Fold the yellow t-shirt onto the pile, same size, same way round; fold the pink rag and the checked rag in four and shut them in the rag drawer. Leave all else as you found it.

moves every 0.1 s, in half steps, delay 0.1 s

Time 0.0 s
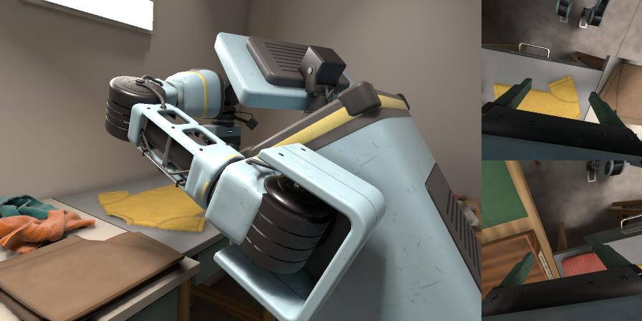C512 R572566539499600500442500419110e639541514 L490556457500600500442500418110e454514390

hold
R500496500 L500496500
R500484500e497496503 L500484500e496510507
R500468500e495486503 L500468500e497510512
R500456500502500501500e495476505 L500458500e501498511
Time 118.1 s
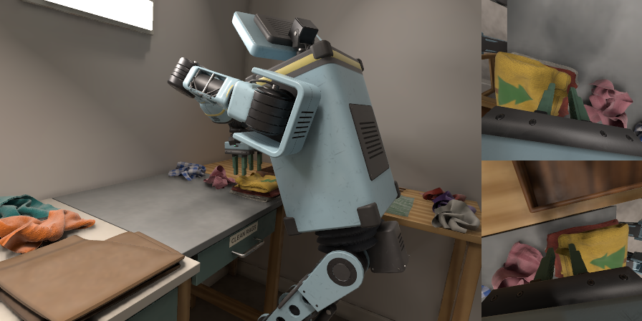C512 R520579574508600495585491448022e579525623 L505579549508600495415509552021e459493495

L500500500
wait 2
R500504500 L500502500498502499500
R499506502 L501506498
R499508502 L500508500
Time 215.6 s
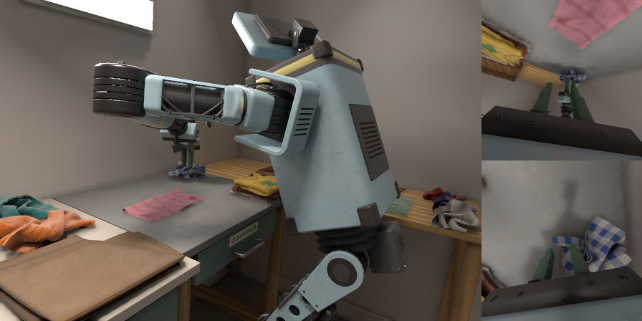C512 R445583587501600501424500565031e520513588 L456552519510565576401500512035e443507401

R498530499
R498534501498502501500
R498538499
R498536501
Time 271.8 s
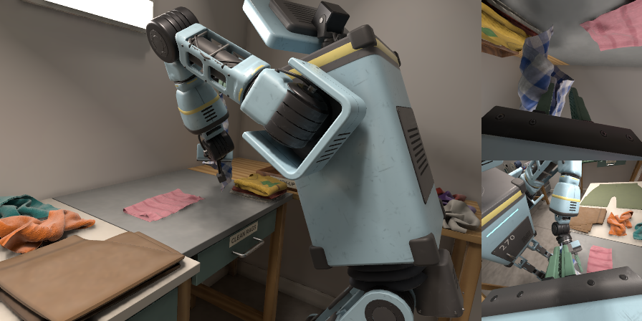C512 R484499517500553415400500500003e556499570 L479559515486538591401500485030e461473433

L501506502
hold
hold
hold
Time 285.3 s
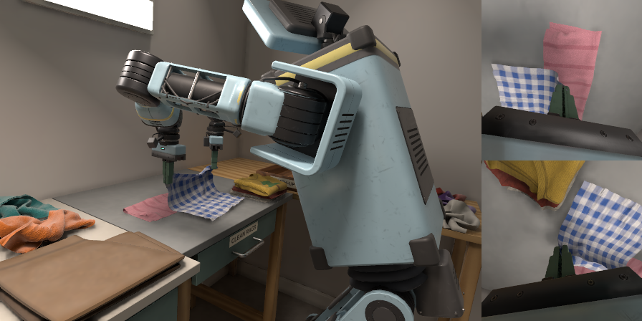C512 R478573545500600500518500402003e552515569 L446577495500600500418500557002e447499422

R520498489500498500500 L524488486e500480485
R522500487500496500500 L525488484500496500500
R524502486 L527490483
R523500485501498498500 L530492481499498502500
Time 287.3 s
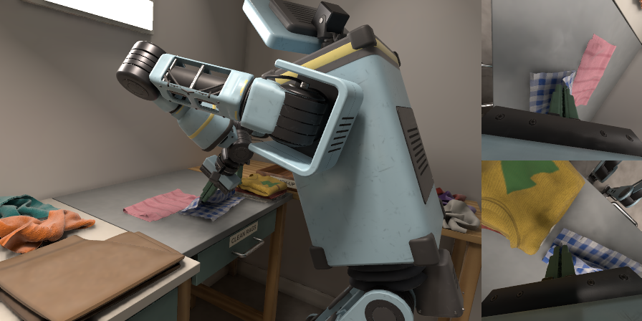C512 R503584531500600500528500404003e565520576 L477583476453582534426443536002e449496423

R512518493500498500500 L515524492506498508500
R510518494 L512524493503498505500
R507516496500498500500 L510520494
R507514498 L509518496502498501500
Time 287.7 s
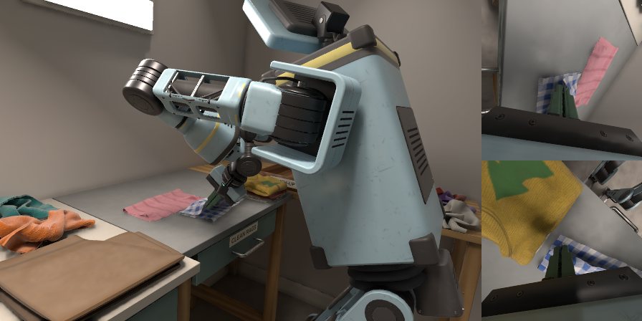C512 R505588529500600500530500405003e566522576 L481588474448577537429437532002e449504429

R504506499500498500500 L505510497
hold
hold
hold
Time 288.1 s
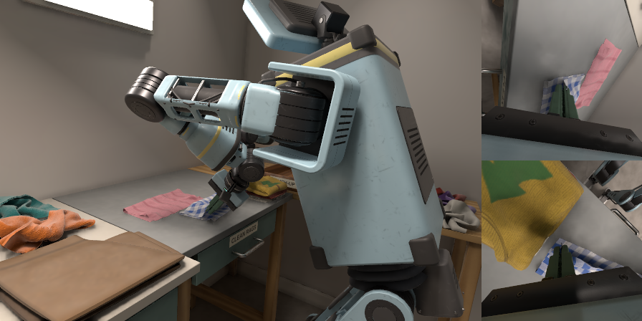C512 R506590529500600500531500405003e567523576 L482591474448577537429437531002e450507430

hold
R498490499 L498492501499502498500
R498480499 L495482503495502495500
R500472500 L491476504493502494500e496460482
R500468500 L490476506494502492500
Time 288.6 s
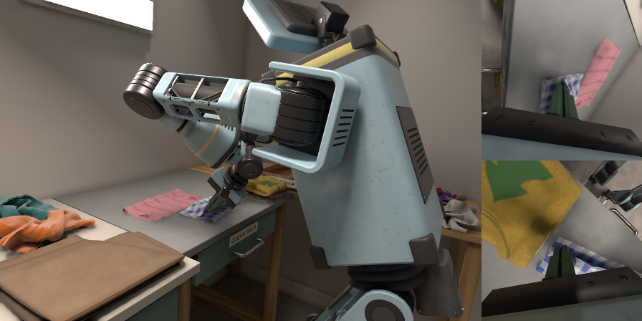C512 R506588529500600500531500405003e567522576 L481589474450578536428439533002e449504429

R498466499 L487474509492502492500
R498464499 L485472508490502491500
R498462499 L483470510489502489500
R496460499 L478472511487502486500
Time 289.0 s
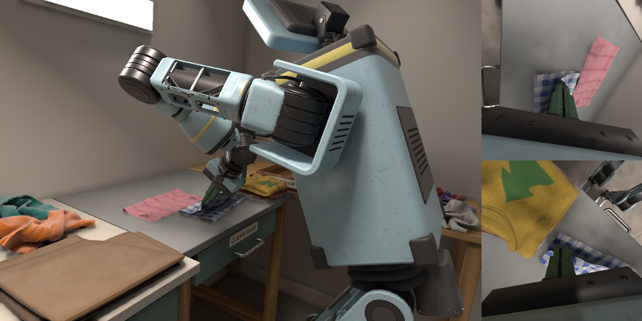C512 R506581529500600500531500405003e567519577 L479583476455583532425445537002e449496424

R488458505500498500500 L475472516484504481500
R478456513500496500500 L470472519481504478500
R470460519e488472497 L467472522480504476500
R465464524500496500500 L465476522480504474500
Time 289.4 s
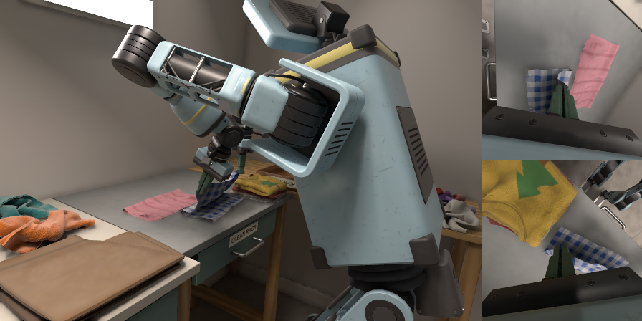C512 R503571530500600500532500405003e566515576 L473577479467592523420460545002e449487416

R460476525500496500500 L463482523482506474500e502492492
R458490526500496500500 L461488523483506479500
R455498529502494501500 L460494525484504481500
R454500531502494501500 L462496525486504482500
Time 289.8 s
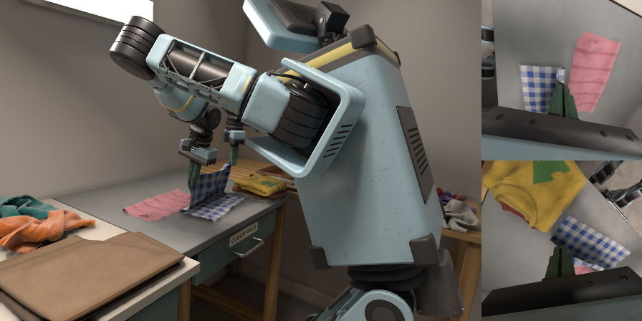C512 R495566535500600500535500406003e562511575 L465573484485598510416482551002e449485413

R452500531500494500500 L463496523488504482500
R455502529500494500500 L463498521490504485500
R457508528500494500500 L465504522492502490500
R460516526501494502500 L468508520
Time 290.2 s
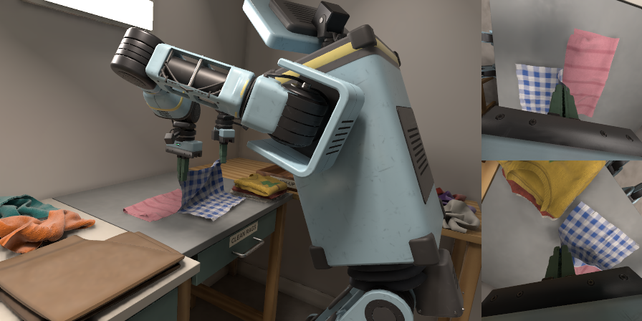C512 R485566541501600500539500408003e556511572 L457572489498600502416498555002e448490417

R463526523501494502500 L470512519e503510519
R465532522500494500500 L473516517
R470534519500494500500 L477516517
R473534517500494500500 L477516515
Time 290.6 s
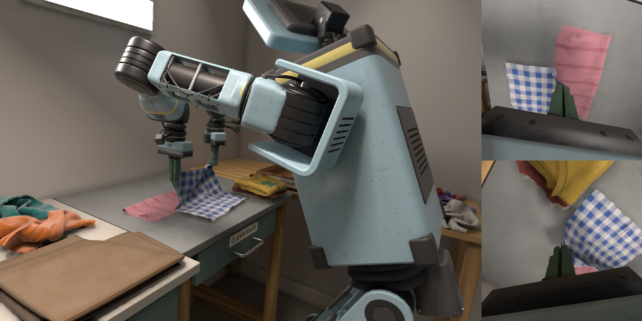C512 R477571546501600500543500410003e551514568 L451574493500600500416500555002e448493421

R477530515501494502500 L480514511
R480530513501494502500 L483516510
R485530510500494500500 L487514509
R487528509500496500500e486506490 L490514508
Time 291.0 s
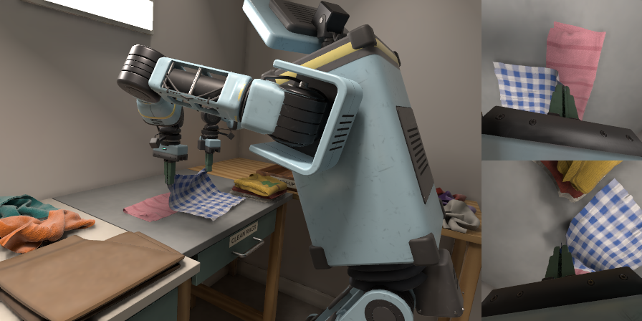C512 R472578550500600500547500412003e548518565 L446577496500600500416500555002e448497423

R490524508500496500500 L490514508
R490518506 L493512504
R495512503500498500500 L497506503
hold
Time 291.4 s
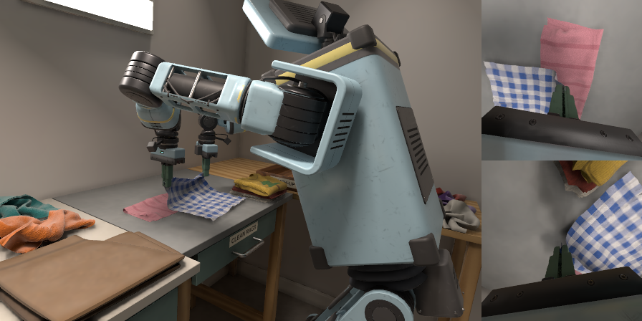C512 R469583551500600500549500413003e545520563 L444580497500600500416500555002e448499425

L500500500
hold
hold
R502494499 L502496499
R505486497500502500500 L505490495
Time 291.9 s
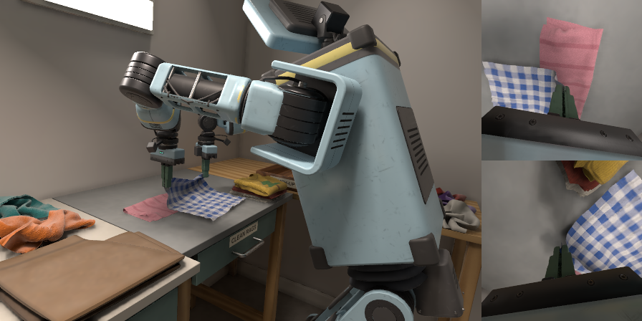C512 R469584551500600500550500413003e545520563 L444581497500600500416500555002e448500425

R507478498500504500500 L508486494
R509474496500504500500 L510484492
R510474492500506500500 L515482492498498499500
R513474491500506500500 L517482490e502478492
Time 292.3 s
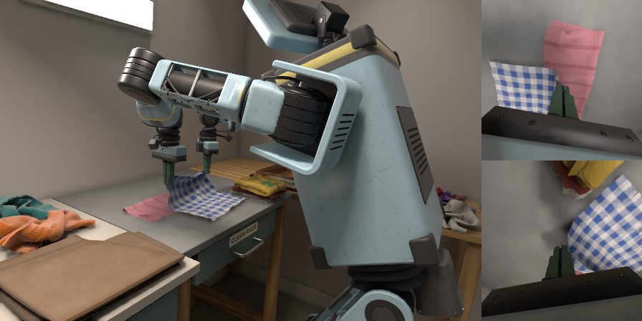C512 R471579551500600500547500412003e547518565 L446578496500600500416500555002e448498423

R518476488500506500500 L520486487499498502500
R522476487498508499500 L521488485501498502500
R527480484498508499500 L523490483503498505500
R530480479500508500500 L528490481505498505500
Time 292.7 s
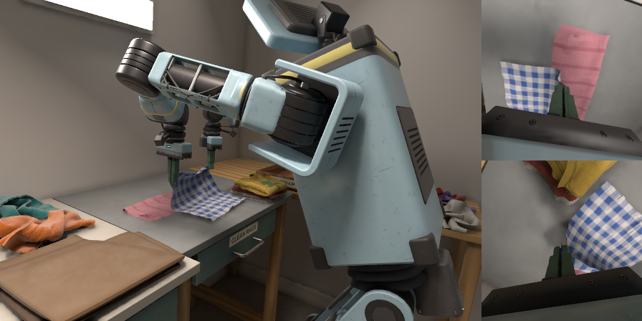C512 R475574548500600500542500409003e550516567 L450575493498600501415498553002e448494421

R535482478500510500500 L532492480506500508500
R539486477500510500500 L533494478506500508500
R540494475500510500500e525490515 L535498478508498510500e504474485
R540500475500508500500 L535502478509496513500
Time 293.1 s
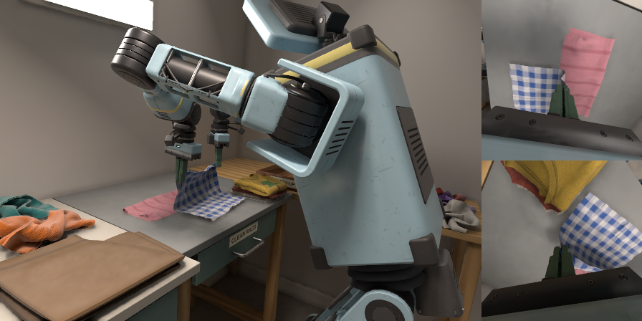C512 R483570543499600500536501407003e555514571 L457573489492600505415491552002e448489416

R542506474498508499500 L535504478512496516500
R542512474499506498500 L533508478512498516500
R540514475501506498500 L535512478512498518500
R539518477500506500500 L535514478514496518500
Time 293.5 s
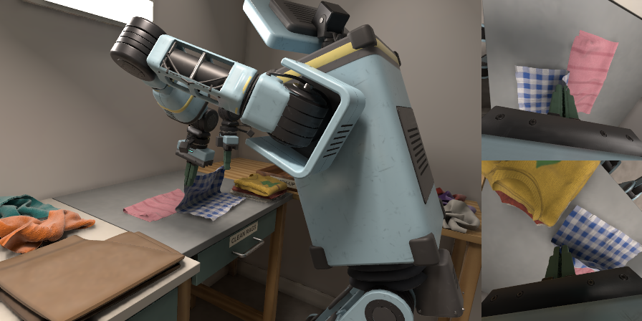C512 R492572538500600500531500405003e560514574 L465574484480597513416476549002e449485414

R537520479500506500500 L534516480514496518500
R534522480 L532518480514498518500e503506519
R530526481498502499500 L532522480516498519500e505510528
R527530483498502499500e513512506 L530524481516496519500e503522534
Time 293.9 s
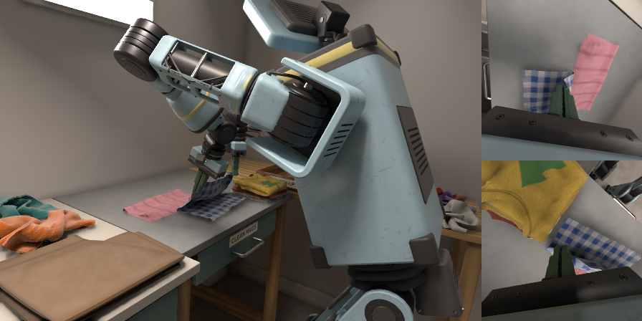C512 R499576534500600500528500404003e564516575 L472578479467591523420460544002e449485417

R527534484e511508505 L527526483514496518500
R520528487502502501500e508508502 L524524486514498516500
R520532489 L522528487513498514500
R515528492 L519524491511498511500
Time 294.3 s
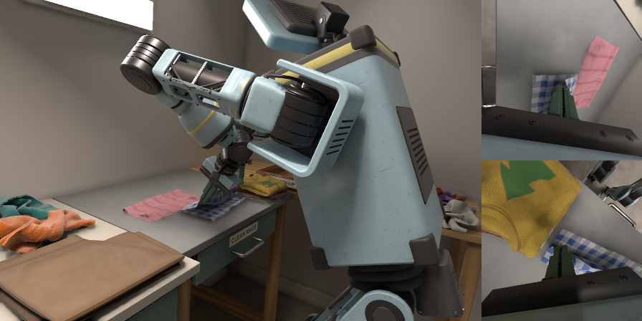C512 R504584530500600500526500403003e566519576 L478584476455584531425446537002e450491424

R512526493 L517526490508498508500
R510524492 L513526491506498508500
R508522494 L510524492505498505500e497548510
R507520496 L508520494505500505500e496550501
